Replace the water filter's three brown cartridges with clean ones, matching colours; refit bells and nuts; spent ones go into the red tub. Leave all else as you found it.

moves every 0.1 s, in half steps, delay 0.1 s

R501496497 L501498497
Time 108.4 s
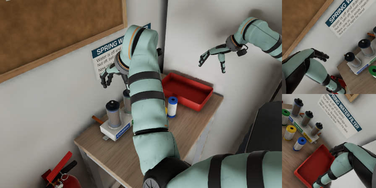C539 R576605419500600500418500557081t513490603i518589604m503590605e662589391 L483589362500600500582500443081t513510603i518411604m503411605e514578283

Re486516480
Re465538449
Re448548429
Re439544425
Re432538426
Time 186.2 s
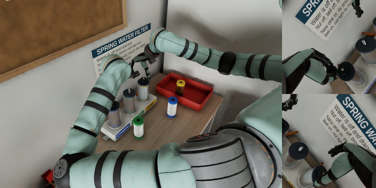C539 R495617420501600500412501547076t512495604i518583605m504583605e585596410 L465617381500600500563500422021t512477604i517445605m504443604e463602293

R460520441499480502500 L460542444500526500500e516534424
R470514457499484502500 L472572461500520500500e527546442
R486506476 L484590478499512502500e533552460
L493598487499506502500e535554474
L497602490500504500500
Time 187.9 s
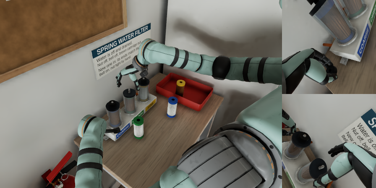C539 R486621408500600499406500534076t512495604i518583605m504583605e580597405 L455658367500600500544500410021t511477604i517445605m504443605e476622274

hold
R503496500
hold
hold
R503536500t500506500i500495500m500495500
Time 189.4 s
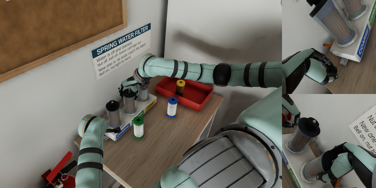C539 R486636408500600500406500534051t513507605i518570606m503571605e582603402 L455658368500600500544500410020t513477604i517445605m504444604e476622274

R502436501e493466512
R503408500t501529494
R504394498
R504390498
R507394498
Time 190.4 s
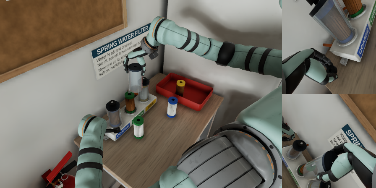C539 R499602403499600501408499540051t512508605i518570605m503571605e586588414 L455658368500600500544500410020t513477604i517445605m504444604e476622274

R546584480500506497500m500492498
R535598484498506499500e534582488
R531600486498506499500e535582481
R530600488
R530596488500502500500t502525496i499485498
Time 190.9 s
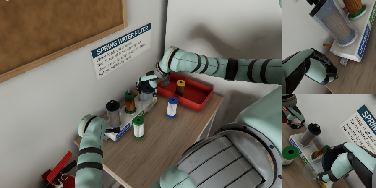C539 R508629399500600500411500545051t512507604i518570605m503571605e597607411 L455658368500600500544500410020t513477604i517445605m504444605e476622274

R525586491500502500500 L503496500
R515572494498502499500
R507548498
R503526500
R503508500
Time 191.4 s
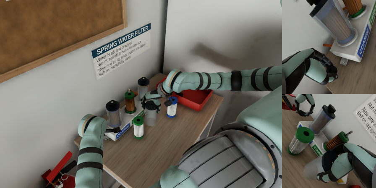C539 R511646397500600500411500546051t512507604i518570605m503571605e602616408 L455658368500600500544500410020t513477604i517445605m504444605e476622274

hold
R503500500
hold
R503500500502500501500t502519498i499488499m501493500
R503500500502498501500t500507500i500496500m500498500
R503500500500496500500t500499500i500501500m500501500
R503500500500500500500t500499500i500501500m500501500
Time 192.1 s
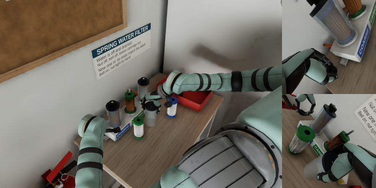C539 R511646397500600500411500545052t512507605i518571605m503572605e603616408 L455658368500600500544500410020t513477604i517445605m504444605e476622274

R503500500500504500500t500498500i500502500m500502500
Rt500498500i500502500m500502500
R503496500t500494500i500505500m500506500
Rt500492500i500508500m500508500 Lt502477492
R503492500t500494500i500506500m500505500
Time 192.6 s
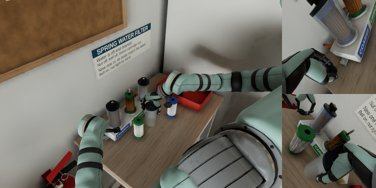C539 R511647397500600500411500546062t512502605i518576605m503577605e602616408 L455658368500600500544500410020t513477604i517445605m504444604e476622274

R503470500t500498500
R503446500
R499426502
R492414504500498500500
R478414508500496500500
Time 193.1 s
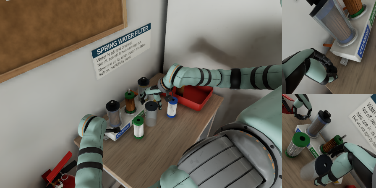C539 R510634398500600500411500546070t512498605i518580605m503580605e598610411 L455658368500600500544500410021t512477604i517445605m504444604e476622274

R462422516500494500500
R443442524500492500500
R432464529500488500500
R430482532502488501500
R437498529500490503500
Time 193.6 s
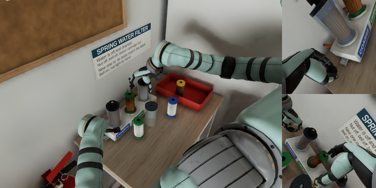C539 R494619405501600500407501538070t512498605i518580605m503580605e585597409 L455658368500600500544500410021t512477604i517445605m504444604e476622274

R456518521500492503500
R473528515
R489520507
hold
hold
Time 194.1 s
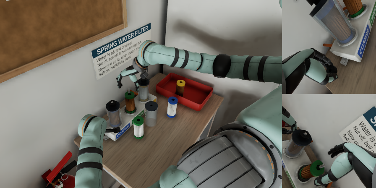C539 R486623409500600500406500534070t512498605i518580605m503580605e581596406 L455658368500600500544500410021t512477604i517445605m504444604e476622274

R503498500
hold
R503504500t500502500i500497500m500497500
R504536498t500508500i500491500m500491500
R502566497t500512500i500488500m500488500
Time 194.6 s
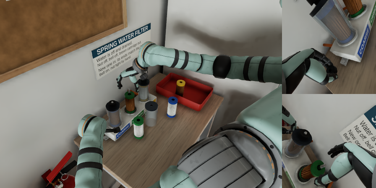C539 R486630409500600500406500535060t512502605i518574605m503574605e581598405 L455658368500600500544500410021t512477604i517445605m504444604e476622274

R501560498t500511500i500488500m500488500
R503540500t500511500i500489500m500489500
R504522498t500509500i500495500m500495500
R504510498t500503500i500496500m500496500
Rt501507499i500495499
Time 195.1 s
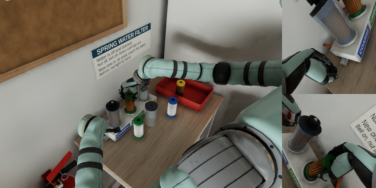C539 R486638408500600500406500534039t512512605i518564605m503564605e582603403 L455658368500600500544500410021t512477604i517445605m504444604e476622274

Rt502518497i499488498m500494499
Rt502526494i499483496m500492498
R503494500i499484496
R504468501t502528492i499482495m501489497
R503436500
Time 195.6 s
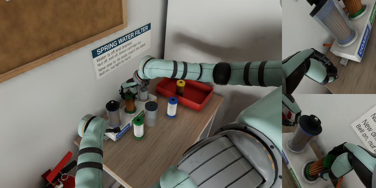C539 R486634409500600500406500534036t512514604i518562605m503563605e582602404 L455658368500600500544500410021t512477604i517445605m504444604e476622274

R503412500t502526493
R504396498t502524494i500484496m500490497
R504392498t502522495i500485497m500491498
R504394501t501518496i499488497m500492498
R513404510500506500500t501515497i499490498m501493498e492442514
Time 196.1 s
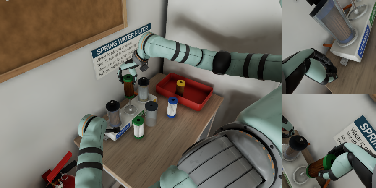C539 R487607409500600500406500535036t513513604i518561605m503563605e579589407 L455658368500600500544500410021t512477604i517445605m504444604e476622274

R524422521500512500500t500513498i499491499m501494499
R540456533500522500500t500512498i500492499
R553486546500530500500t501515497i500490498
R560502554500534500500t501516497m500494498
R562506558500536500500
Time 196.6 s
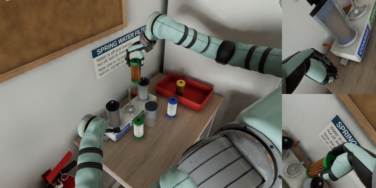C539 R497600419499600500416499555037t513513604i518561606m503563606e586585414 L455658368500600500544500410021t512477604i517445605m504444604e476622274

R560506556501536498500t501518497i499489498m500493498
R561508555501534498500t501520496i499488497
R561512555500534500500t501521496m500492498
R561520555498536499500
R560536556500536497500t501520496
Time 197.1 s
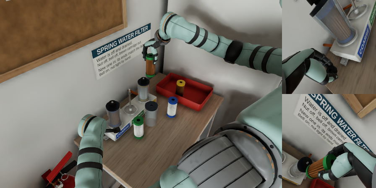C539 R515605436500600500442500581036t512513604i518561605m503562605e597588420 L455658368500600500544500410021t512477604i517445605m504444604e476622274

R560554556501536498500m501493498
R561562555500536500500
R558560550500532500500t501519497i499489498
R535536530501520498500
hold
